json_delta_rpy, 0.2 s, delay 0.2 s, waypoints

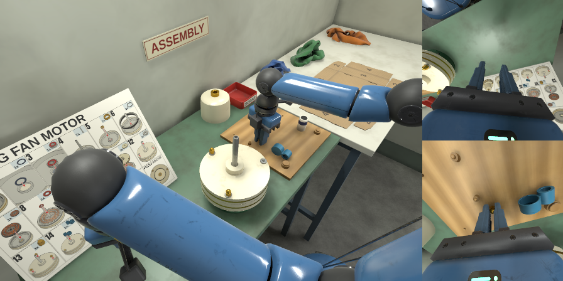R 506 -157 27, 0 0 -100, -99 16 0, 12. L 440 340 176, 13 -7 -99, 50 87 0, 34. Base. Camera 198 372 618, 51 -49 -71, -72 -70 -3

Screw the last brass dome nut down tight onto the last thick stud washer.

{"right": {"position": {"x": -4.1, "y": 4.7, "z": 17.7}, "rotation": {"roll": 0.0, "pitch": -0.1, "yaw": -0.1}, "grip": 0.00}, "left": {"position": {"x": -0.6, "y": -0.2, "z": 0.1}, "rotation": {"roll": -0.2, "pitch": -0.2, "yaw": 0.1}}, "base": {"forward": -0.3, "left": -0.4, "turn_left": 0.0}}
